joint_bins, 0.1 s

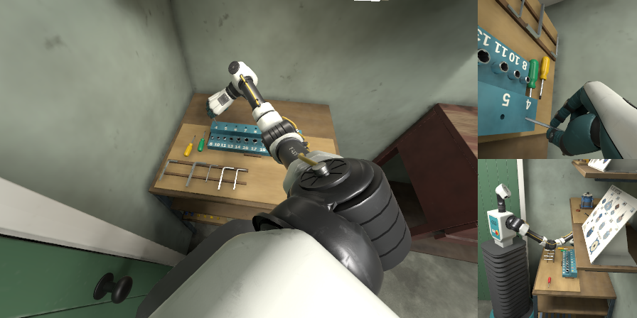R joints 39 34 63 76 -90 -118, 579 -384 113, 57 11 -81, -14 99 4, 0, tips 16 39 124, 16 55 125, 7 44 68, -10 41 61, -21 40 54. Torso joints 447. Base. Head -43 55. Camera 47 -53 658, 42 -38 -83, -68 -74 0

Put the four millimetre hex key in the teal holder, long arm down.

115 135 139 142 142 120 0 128 129 128 128 128 128 128 128 128 128 129 127 128 128 128 128 128 128 128 128 128
